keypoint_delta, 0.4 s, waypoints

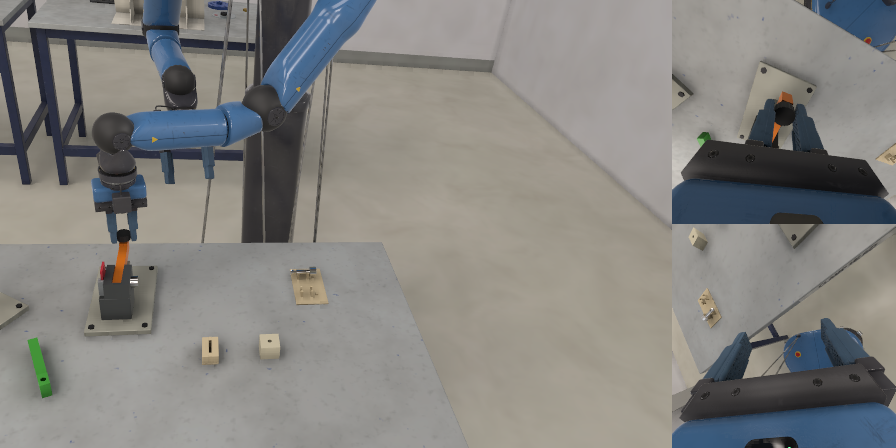R -259 691 1197, 21 82 -53, -92 35 18, 94. L -344 712 973, 0 100 0, 92 0 40, 27. Base. Camera 827, 7 54 84, 99 -13 0

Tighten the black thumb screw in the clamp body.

R500499499501503504499501502 L501500500488500461510499538 B500499500
